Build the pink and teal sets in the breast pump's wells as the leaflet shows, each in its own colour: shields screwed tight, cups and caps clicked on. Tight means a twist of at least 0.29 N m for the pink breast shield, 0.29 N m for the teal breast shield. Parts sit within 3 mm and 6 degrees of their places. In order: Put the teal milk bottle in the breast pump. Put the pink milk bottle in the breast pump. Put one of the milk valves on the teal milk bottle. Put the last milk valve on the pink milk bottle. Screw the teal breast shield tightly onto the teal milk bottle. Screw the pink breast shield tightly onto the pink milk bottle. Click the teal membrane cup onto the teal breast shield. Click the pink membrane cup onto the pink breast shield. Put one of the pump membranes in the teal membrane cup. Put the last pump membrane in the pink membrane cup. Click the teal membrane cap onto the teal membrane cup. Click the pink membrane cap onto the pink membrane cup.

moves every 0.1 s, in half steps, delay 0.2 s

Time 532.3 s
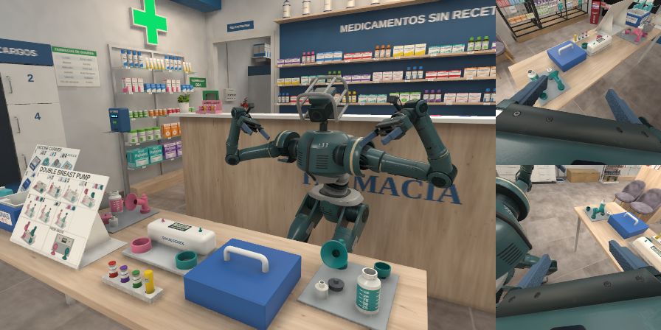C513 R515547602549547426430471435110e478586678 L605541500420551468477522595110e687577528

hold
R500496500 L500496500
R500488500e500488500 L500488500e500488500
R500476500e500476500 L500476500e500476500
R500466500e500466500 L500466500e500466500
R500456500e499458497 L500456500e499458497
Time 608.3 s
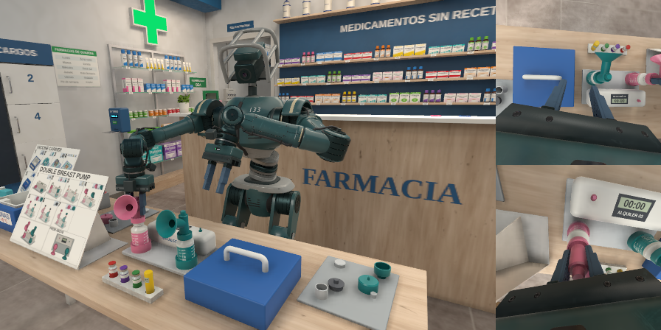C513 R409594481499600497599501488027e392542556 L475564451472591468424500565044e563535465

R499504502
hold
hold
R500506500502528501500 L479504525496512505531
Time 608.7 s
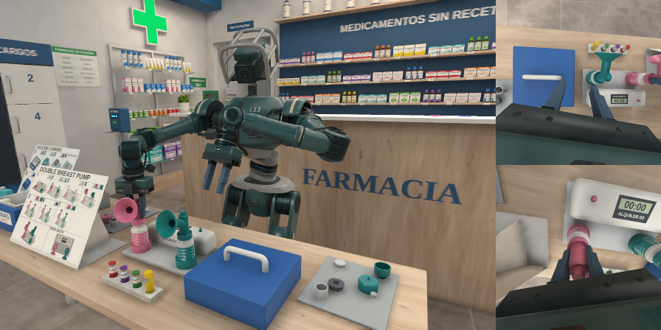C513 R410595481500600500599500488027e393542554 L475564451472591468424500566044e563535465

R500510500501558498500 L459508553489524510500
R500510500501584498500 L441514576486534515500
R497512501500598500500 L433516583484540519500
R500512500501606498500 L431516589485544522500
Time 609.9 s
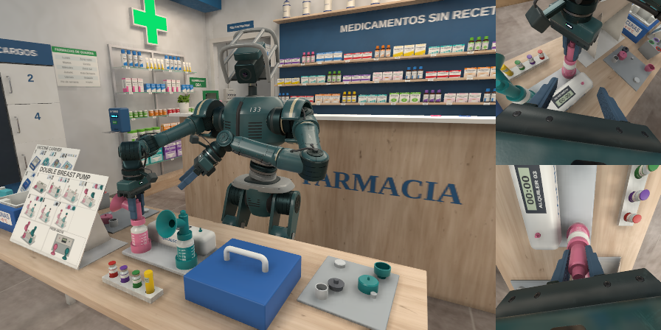C513 R409595481500600501455501411027e396549554 L439573500422562494492500600075e548552469

R500512500498608499500 L462526555500528518500
R500512500498608499500 L480518528500516509500
R500512500498608499500e510526503 L492508507e498498499
R498512499497608501500e512528503
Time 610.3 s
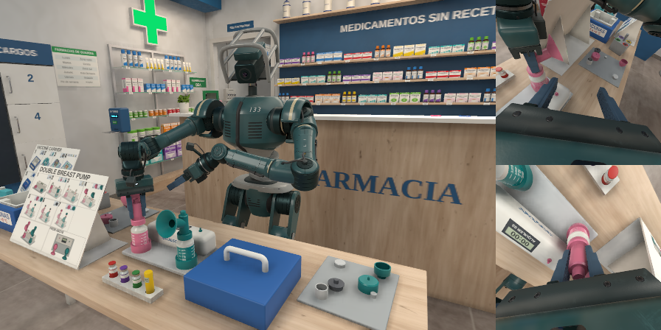C513 R409595481500600501409500459027e397550553 L431577513415552510512501599075e544559472

R499512497497608501500
R498512499497608501500
R498512499497608501500
R498512499497608501500
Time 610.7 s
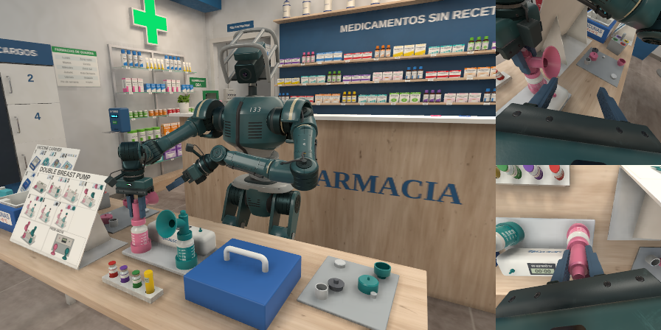C513 R410596481500600501406500535027e399554553 L431577513415552511513500599075e544558472

R498512499497608501500e503510504
R498512499499608502500
R498512499499608502500e500504504
R497512501499608502500e500506504
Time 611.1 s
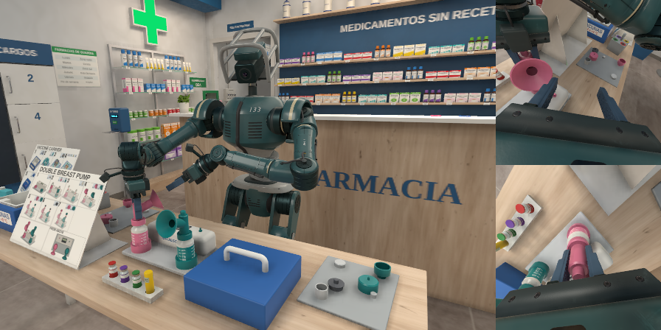C513 R410596481501600500458500591027e400557553 L431577513415552511513500599075e544558472

R497512501499608502500e497502505
R497512501500608500500e500504504
R497512501500604500500
R499512502500592500500
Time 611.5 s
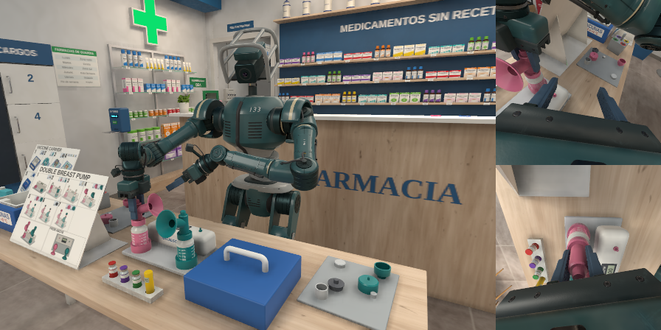C513 R410596481500600500534500594027e400557553 L431577513415552511513500599075e544558472

R500512500501574503500
R500512500502544501500
R499512502500518500500
hold
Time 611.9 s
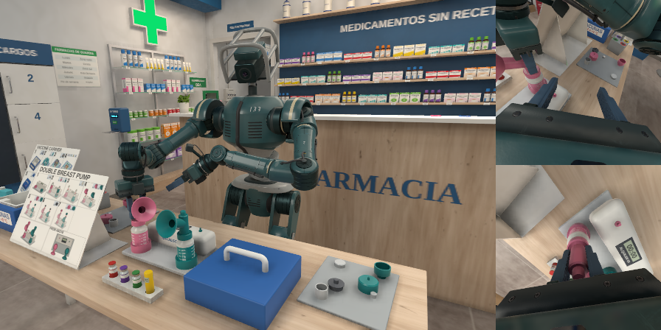C513 R410596481500600500581500558027e402559553 L431577513415552511513500599075e544558472

hold
R500476500502500501500
R500444500502494501500
R500430500499462497500e479454492
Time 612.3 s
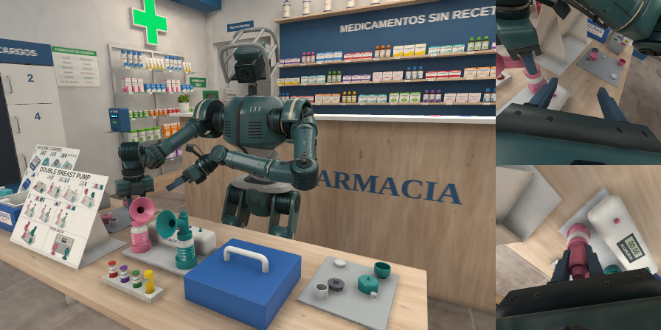C513 R410595481500600500584500555027e402559553 L431578513415552511513500599075e544558472

R501442503497428496500e462434504
R497454505496406494500e452414512
R495462506496398494500e461426517
R491464509495394493500e477454511
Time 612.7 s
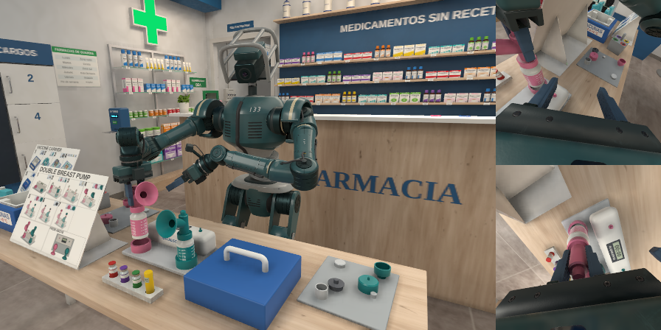C513 R410583481502600499559499581027e398550552 L431577513415552511513500599075e544558472

R492464512493394492500e485476513
R489466514490394493500
R487470518487392494500e480474524
R483472521487392494500e479470525
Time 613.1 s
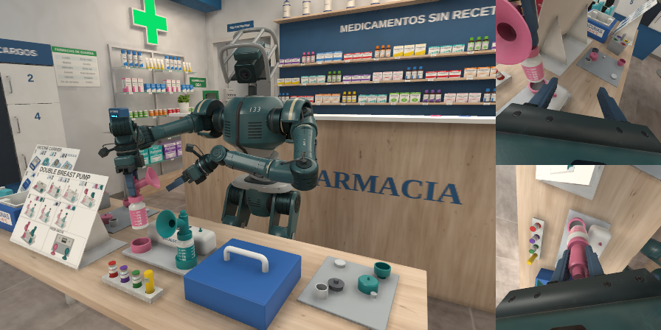C513 R408575483509600499486503599027e392539555 L431577513415552511513500599075e544558472

R482474523485394495500
R483478525483394494500
R482480527482394496500
R484482528480394495500
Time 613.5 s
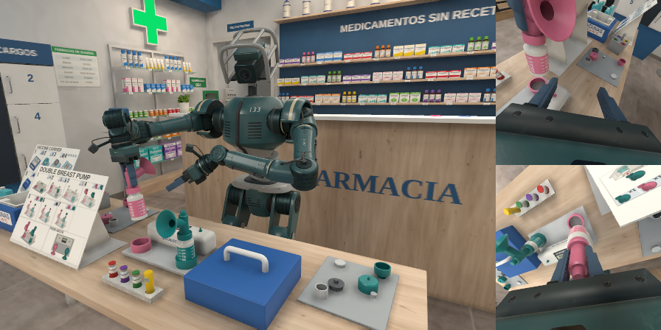C513 R404570488515599498421514559027e387534560 L431578513415552511513500599075e544558472

R485486531478394494500
R488488534478396496500
R493490537475396497500
R501494536473396496500
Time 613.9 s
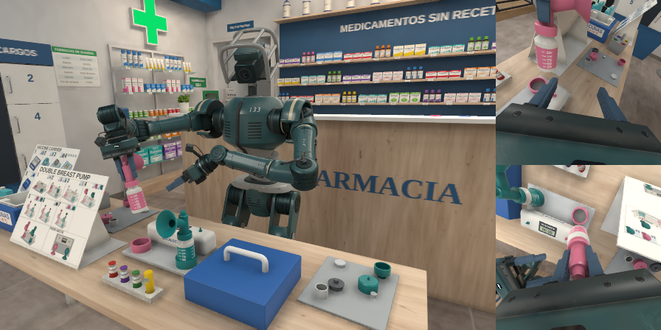C513 R401566494522598497403521485027e384534567 L431577513415552511513500599075e544558472

R507496537473396496500
R514498536470396497500
R519500534469398496500
R525502532469398496500
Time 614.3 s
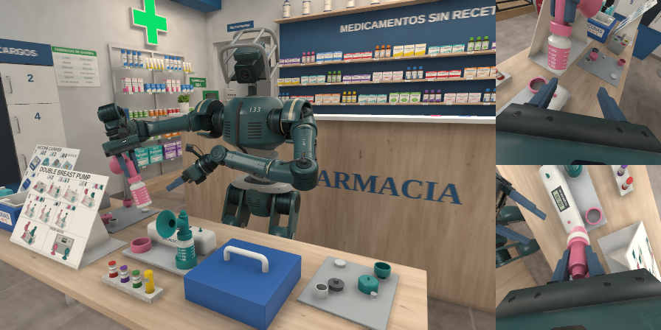C513 R402565503528596496451511414027e381536576 L431578513415552511513500599075e544558472

R526504528466398497500
R530504526463398498500
R531506524461400497500
R531508524461400497500
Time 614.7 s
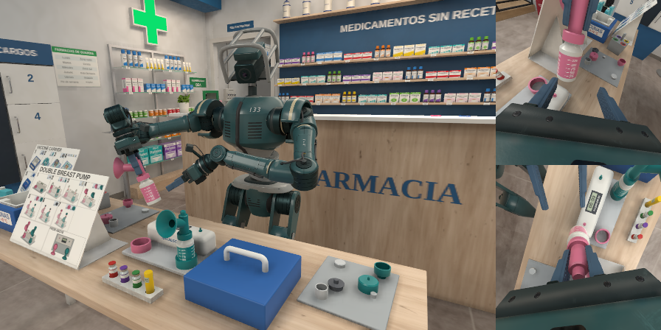C513 R407565508534594495513490401027e380538581 L431578513415552511513500599075e544558472

R532508522461402499500
R528510520461408499500
R523510516465422499500
R514508509480452499500
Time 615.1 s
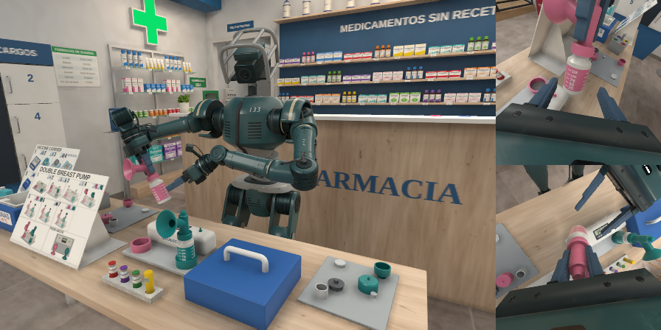C513 R413567513539592495573465441027e380541585 L431578513415552511513500599075e544558472

R505502503494482499500
hold
R500500500
hold
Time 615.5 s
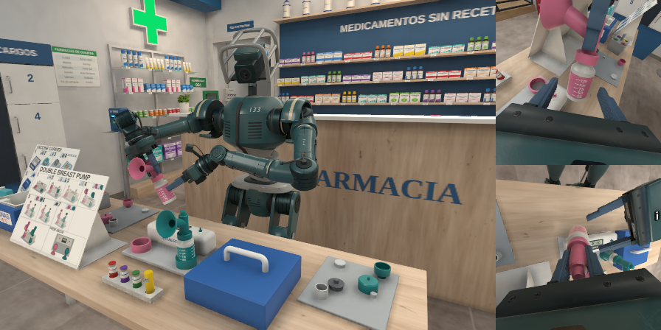C513 R416568515542591495586459470027e380543587 L431578513415552511513500599075e544558472

hold
L487506505
L474512508
L469518509
L469516509
L469516509
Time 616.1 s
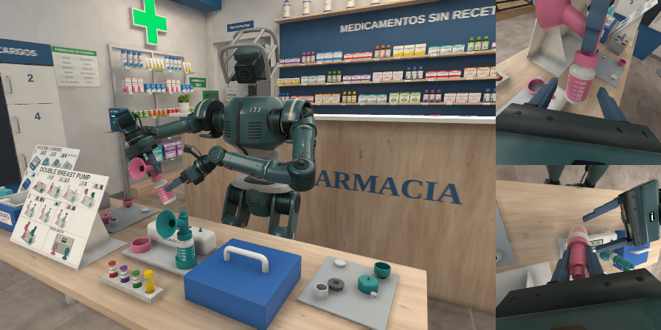C513 R416568515542591495586459469027e380543587 L428579513415552511513500599075e541559473

L471514506500500500472
R500500500498500499500 L482510505
hold
hold
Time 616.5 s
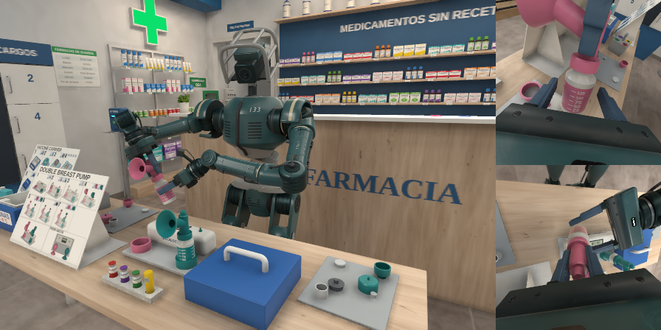C513 R416568515542591495586459469027e380543587 L421582515415552511513500599067e535562476

hold
hold
R498500499502504501500
R498500499511524501500 L500498500500500500495
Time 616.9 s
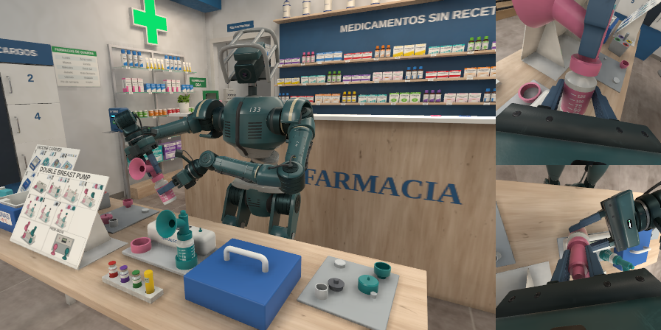C513 R416568515542590495586458470027e380543587 L421583515415552511513500599051e535562476

R498500499521548497500
R498500499531572495500
R500500500538584496500
R500500500540590495500 L502500501
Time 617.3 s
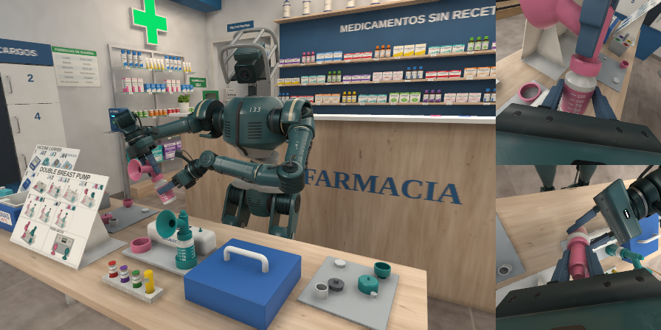C513 R416568515542590495575462446027e380543587 L421583515415552511513500599051e534562476

R501500498541592493500
R498500499541592493500
R498500499540592495500e497486507
R498500499540592495500
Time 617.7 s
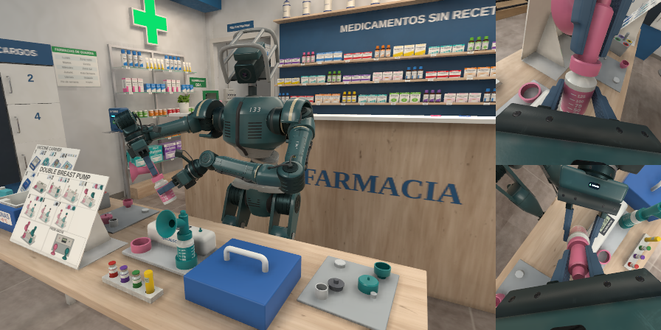C513 R416568515542590496522485404027e379542588 L421583515415552511513500599051e534562476

R501500498540592495500
R501500498540592495500
R499500497540594495500
R498500499540594495500
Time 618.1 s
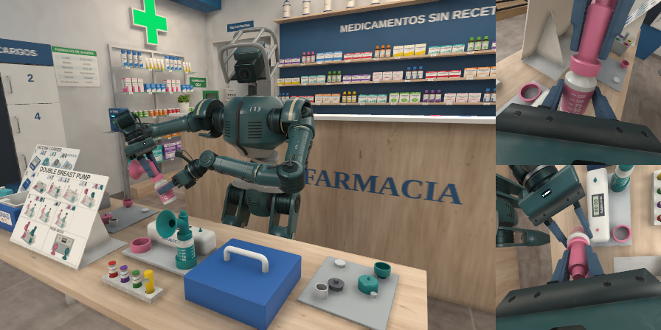C513 R416569515542590496451519415027e379539588 L421582515415552511513501599051e535562476

R498500499540592495500
R499500497539592497500
R499500497539594497500
R499500497539594497500
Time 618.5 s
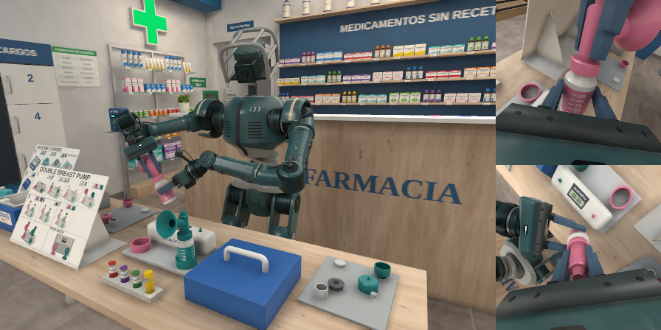C513 R416569515543590496413540473027e379538588 L421582515415552511513501599051e535562476

R498500499538592496500
R498500499539592497500
R498500499539594497500e497484507
R499500497539594497500
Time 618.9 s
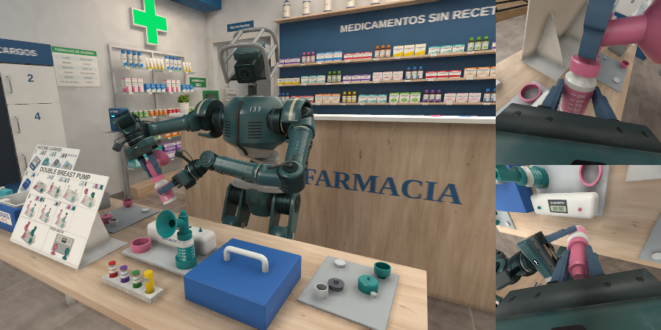C513 R416569515543590496416541536027e378537589 L421582515415552511513501599050e535562476

R499500497539592497500
R498500499540592495500
R498500499540590495500
R498500499535580497500
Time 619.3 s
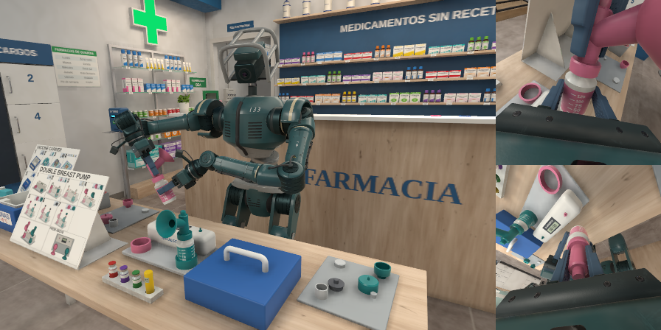C513 R416569515543590496461523589027e378535589 L421583515415551511513501599050e535562476

R498500499528564498500
R498500499515538501500
hold
hold
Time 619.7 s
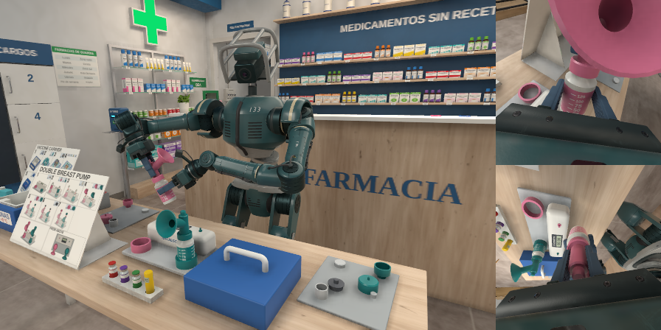C513 R416569515543590496512499599027e378533590 L421583515415552511513500599051e535562476

hold
R498500499507520499500
R498500499514538498500
R498498499519546498500
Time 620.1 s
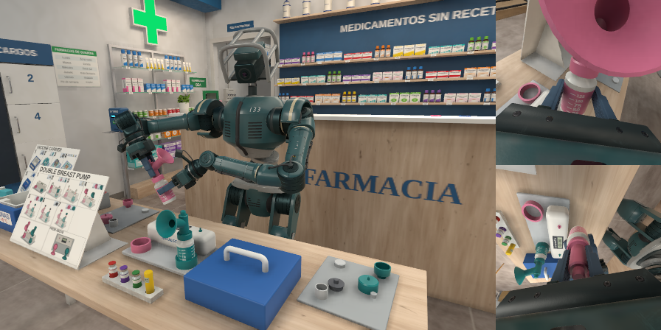C513 R416569515542591496515498599027e378533590 L421583515415552512513500599050e535562476

R499498497519544498500
R499500497512530499500 L500500500499498502506
L500500500499498502504
hold
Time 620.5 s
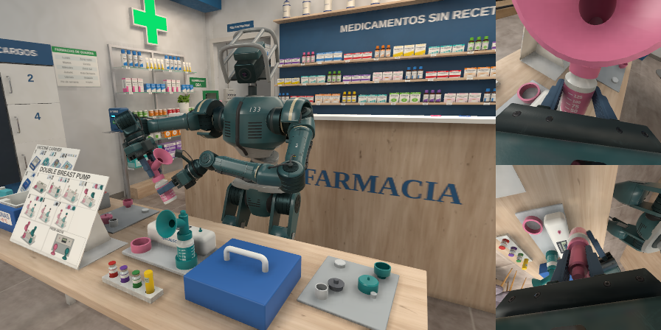C513 R416569515542590495542485590027e378533590 L421582515415552512514499599052e535561476

L502500501498498499500
hold
hold
L502500501498498499519
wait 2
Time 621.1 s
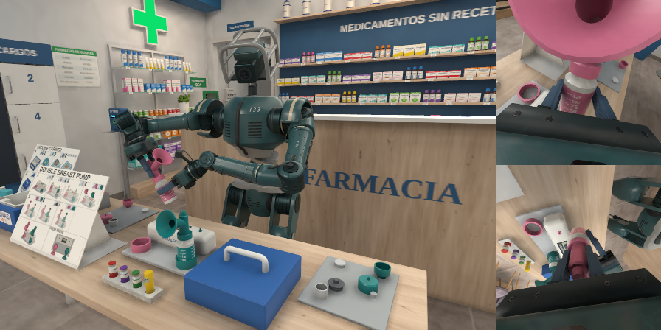C513 R416569515543590495544484588027e378533590 L421583515415552512513500599054e535562476

hold
L503496499
L520488496
R498498499497494501500 L537478493e530484483
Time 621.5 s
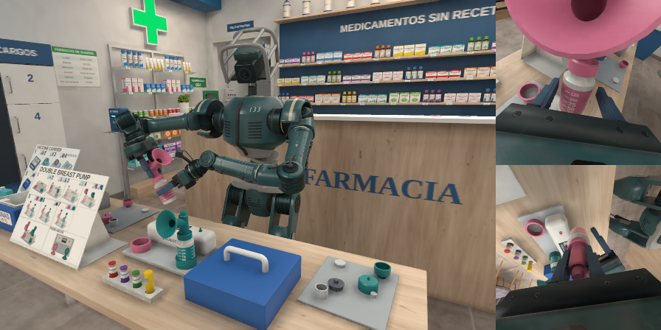C513 R416569515542591494545485588027e378533590 L421582516415552511513500599070e535562476

R485492490486464506500 L544472492
R468484478472432511500 L540474495
R458480471464414514500 L524484496
R456478468464406516500
